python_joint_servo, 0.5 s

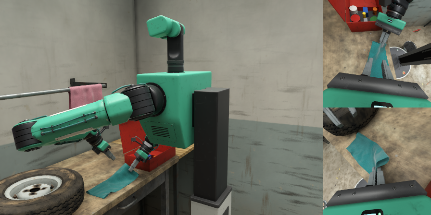R joints 45 50 -96 125 -164 40 53, 391 -70 62, 35 58 -74, 74 -65 -16, 3. L joints 71 40 -97 113 -87 49 -42, 441 28 159, -18 -56 -81, -95 30 1, 27. Torso joints 833. Base. Camera -492 971 656, 53 -83 -17, -84 -54 -2
right.servo_j([0.779, 0.870, -1.670, 2.190, -2.868, 0.692, 0.920])
right.gripper.move(0.003)
left.servo_j([1.244, 0.698, -1.692, 1.977, -1.516, 0.860, -0.739])
left.gripper.move(0.027)
torso.move(0.833)
base.move(0.000, 0.000, 0.000)

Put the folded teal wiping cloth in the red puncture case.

right.servo_j([0.926, 0.779, -1.667, 2.254, -2.632, 0.982, 0.911])
right.gripper.move(0.000)
left.servo_j([1.424, 0.925, -1.677, 2.132, -1.515, 1.010, -0.563])
left.gripper.move(0.040)
